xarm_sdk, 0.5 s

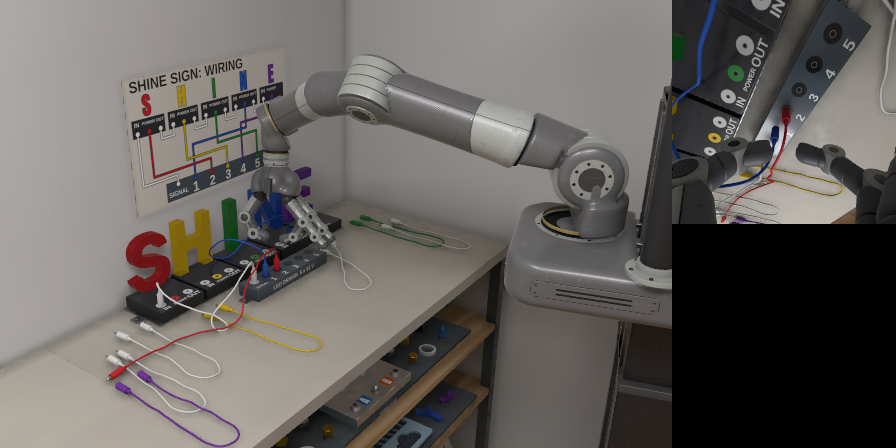R 714 -140 106, -2 20 -98, -99 -13 0, 23, tips 0 -24 158, 30 125 157, 0 22 160, -30 123 159. Base. Camera 57 1248 804, 31 -86 -40, -94 -34 -1
arm.set_servo_cartesian([713.9, -140.1, 105.7, -179.8, 11.8, -82.7])
arm.set_gripper_position(131)
arm.move_thumb(0.0, -24.4, 157.9)
arm.move_index(30.3, 124.7, 157.1)
arm.move_middle(0.0, 22.3, 160.0)
arm.move_ring(-30.3, 122.6, 159.0)
base.move(0.0, 0.0, 0.0)

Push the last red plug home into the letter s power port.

arm.set_servo_cartesian([734.7, -46.4, 197.0, -173.7, 7.0, -49.1])
arm.set_gripper_position(128)
arm.move_thumb(0.0, -24.6, 158.0)
arm.move_index(30.3, 124.9, 156.8)
arm.move_middle(0.0, 22.6, 159.8)
arm.move_ring(-30.3, 125.1, 156.6)
